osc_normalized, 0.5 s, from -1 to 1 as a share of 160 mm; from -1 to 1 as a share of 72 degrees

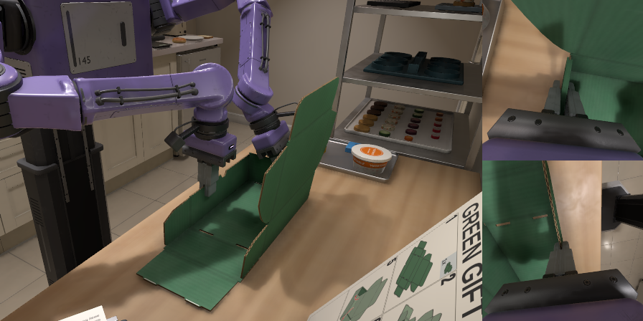R 485 -79 64, -5 2 -100, -100 -3 5, 3. L 589 104 44, 50 8 -86, 3 -100 -8, 14. Base. Camera 868 -620 443, -45 79 -43, 86 51 4

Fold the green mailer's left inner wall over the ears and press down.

[0.000, 0.000, 0.000, 0.000, 0.000, 0.000, 1.00, 0.000, 0.002, 0.004, -0.062, 0.001, -0.001, 0.84, 0.000, 0.000, 0.000]
